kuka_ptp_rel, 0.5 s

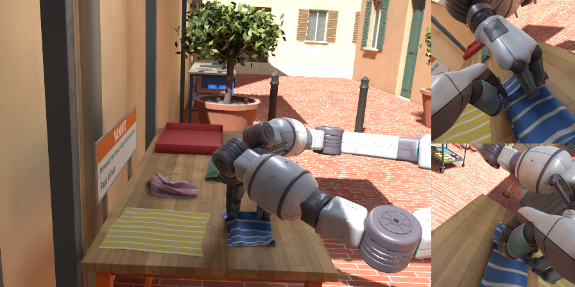R joints 121 38 -75 87 111 -71 -43, 794 -49 907, 0 5 -100, 1 100 5, 0, tips 21 50 151, 29 69 153, 5 70 154. L joints 118 19 -67 63 104 -78 -50, 888 -44 907, 0 -5 -100, 2 100 -5, 0, tips 23 -50 151, 30 -70 154, 6 -69 153. Torso joints 268. Base. Camera 963 1219 1459, -1 -97 -26, -100 -1 4

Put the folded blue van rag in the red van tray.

R: PTP_REL {A1 0.41, A2 -0.10, A3 0.36, A4 -0.11, A5 0.15, A6 -0.55, A7 0.31}
R: GRIP(0.3)
L: PTP_REL {A1 0.35, A2 -0.06, A3 0.24, A4 -0.06, A5 0.05, A6 -0.40, A7 0.24}
L: SET_index({index_x -0.7, index_y 1.0, index_z -0.6})
